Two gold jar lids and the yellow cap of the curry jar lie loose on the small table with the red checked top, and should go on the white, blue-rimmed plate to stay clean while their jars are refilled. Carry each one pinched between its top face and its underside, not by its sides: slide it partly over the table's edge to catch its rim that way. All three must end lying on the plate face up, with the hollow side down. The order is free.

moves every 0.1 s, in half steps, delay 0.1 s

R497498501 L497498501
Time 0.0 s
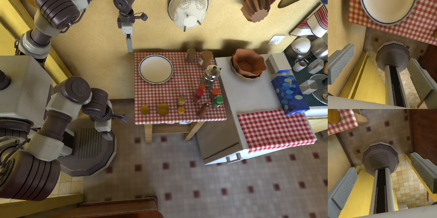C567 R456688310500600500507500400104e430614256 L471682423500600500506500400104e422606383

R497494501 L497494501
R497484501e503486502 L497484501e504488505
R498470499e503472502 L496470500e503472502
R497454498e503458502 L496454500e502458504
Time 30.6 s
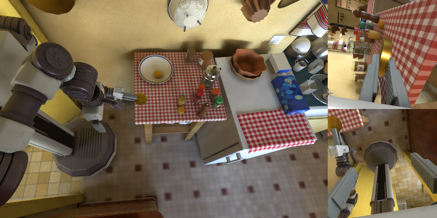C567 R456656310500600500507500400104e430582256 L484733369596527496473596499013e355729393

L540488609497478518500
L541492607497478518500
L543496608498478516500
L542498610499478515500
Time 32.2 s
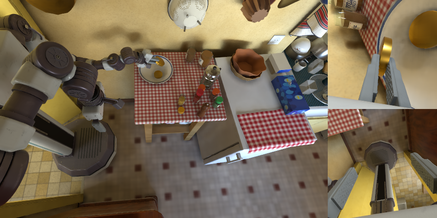C567 R456656310500600500507500400104e430582256 L511735436575557533448582477013e394721408

hold
L498514499
L498528499
L498532499
L498522499500500500510
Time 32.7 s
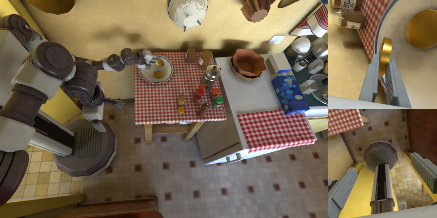C567 R456656310500600500507500400104e430582256 L511738436575557533448582477013e394722408

L496512499500500500507
hold
hold
L498498499499500502512
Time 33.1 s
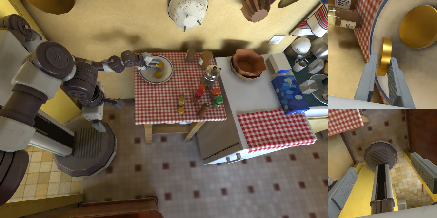C567 R456656310500600500507500400104e430582256 L511741436575557533448582477020e393722408

L493508497496500511500
L486518493490500520516
L480520490490500522500
L476514489494500517500
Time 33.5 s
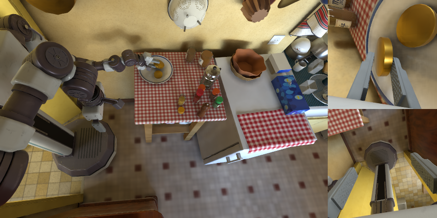C567 R456656310500600500507500400104e430582256 L510743435571563531442578475034e394721408

L474504490496500511500
L476500491497500507500
L485498494
L493500497
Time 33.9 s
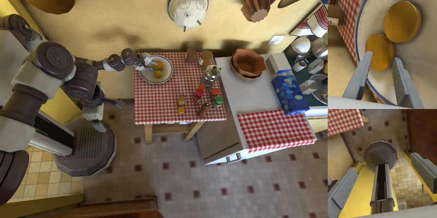C567 R456656310500600500507500400104e430582256 L505745433565570528435571472036e394721408

hold
hold
hold
L491472496501500496500
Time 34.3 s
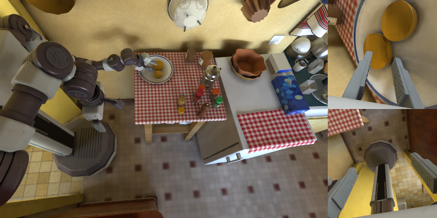C567 R456656310500600500507500400104e430582256 L505745433565571528435571472036e394722408

L483448487504502491500
L490438464504506489500
L504446439505510487500e502498507
L524464413502514488500e518496492
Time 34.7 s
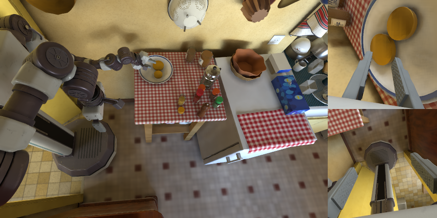C567 R456656310500600500507500400104e430582256 L503738430568567528438574474036e391722410

L539484397502516490500e526496476
L547494387501518492500e533494463
L547498387503520493500e531494456
L546496389501520492500
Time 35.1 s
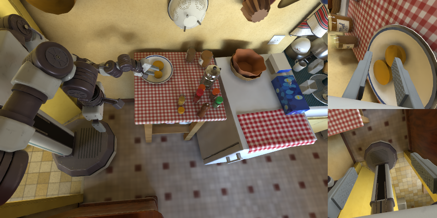C567 R456656310500600500507500400104e430582256 L510733411575562522441579481036e395721407

L543496390501520492500
L543494390502520490500
L544496388501520492500
L546496389501520492500
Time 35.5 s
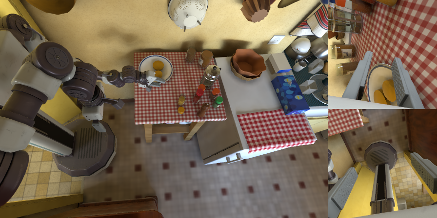C567 R456656310500600500507500400104e430582256 L519733390581557513443582490036e401720399

L545498391501520492500e536482445
L549500399501518492500e538478444
L554498407501516492500
L564500426500514494500
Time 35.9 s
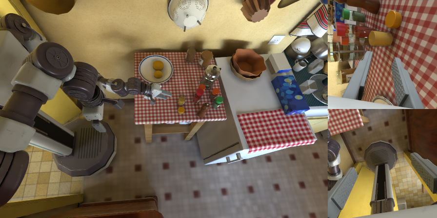C567 R456656310500600500507500400104e430582256 L529733368585553502447585498036e408716389

L572504446500510496500
L577508471
L578510486
L566508499
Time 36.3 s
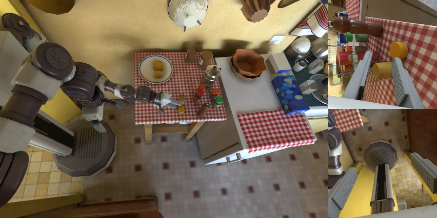C567 R456656310500600500507500400104e430582256 L543734356587550497450587502036e420707381

L551504502
L526502504
hold
hold
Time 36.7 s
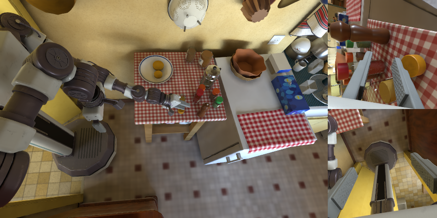C567 R456657310500600500507500400104e430582256 L554736355587550497450587502036e430696378

hold
hold
L497498503
L497496503
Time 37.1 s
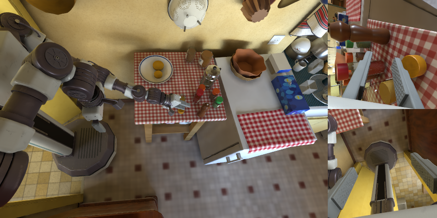C567 R456656310500600500507500400104e430582256 L554736355587550496450587502036e430696378

L496496505
L493496506
hold
hold
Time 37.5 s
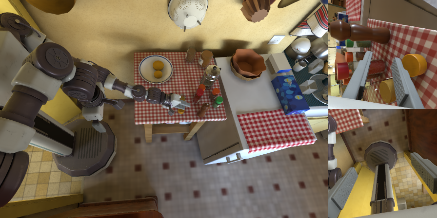C567 R456656310500600500507500400104e430582256 L554736356586550497450587502036e430696378

L497496501
hold
L497502501
L496514500
L496520500
L496522500
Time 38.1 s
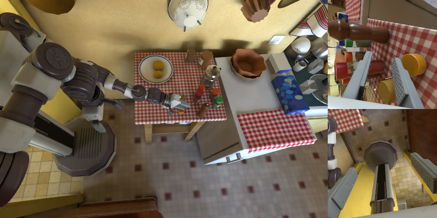C567 R456656310500600500507500400104e430582256 L554737356587550497450587502036e430696378

L489514500500502500500
L470508500
L445504499500502500500
L420504498500502500500
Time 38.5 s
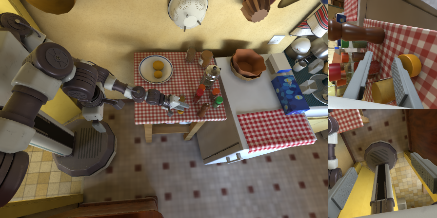C567 R456656310500600500507500400104e430582256 L553740355587550496450587502035e429698378

L403504496499504502500e416576520
L397504496499504502500
L397504496500504500500
L399504496500504500500
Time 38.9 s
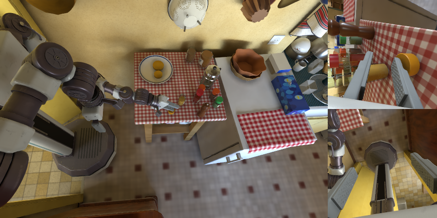C567 R456656310500600500507500400104e430582256 L536740354586550494450587503036e413713382

L398504494500506500500
L398504494
L397504496502504501500e422532515
L398504494501504503500
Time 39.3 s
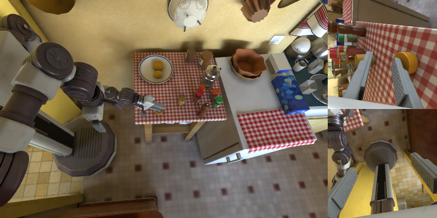C567 R456656310500600500507500400104e430582256 L517740353587549491451587505035e397722387

L396504493499504502500
L396504493499504502500
L406504495500504500500
L418504497
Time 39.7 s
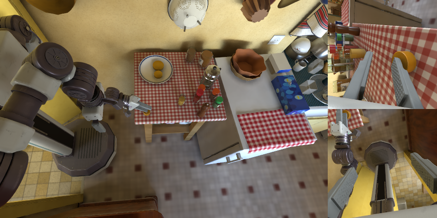C567 R456656310500600500507500400104e430582256 L497740351586550489451587506035e382727391

L438504496500502500500
L460504498
L478504500
hold
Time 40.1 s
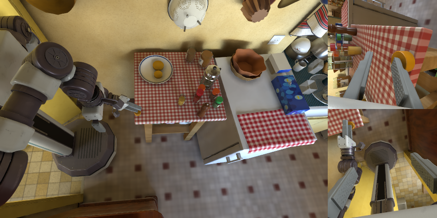C567 R456656310500600500507500400104e430582256 L485740350586549487451587507035e372728392

hold
L496504500
hold
hold
L491504501
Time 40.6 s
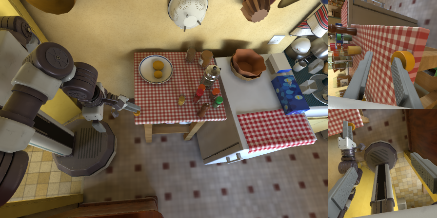C567 R456656310500600500507500400104e430582256 L484740350586549487451587507035e371728392

L487500501
L485484501500500496500
L482468502499500487500
L473466505496500475500
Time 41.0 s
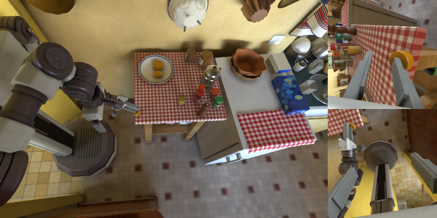C567 R456656310500600500507500400104e430582256 L483739350586549487452587507036e370729392

L457480505495500468500
L448494506494500464500
L449504504494500464500
L463532503494500464500
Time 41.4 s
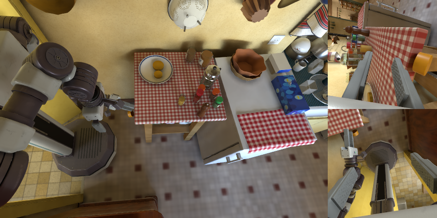C567 R456656310500600500507500400104e430582256 L476735351594531486469595504036e359729398

L478560502496502466500
L500564500495502473500
L516546497497500480500
L527522495497500486500
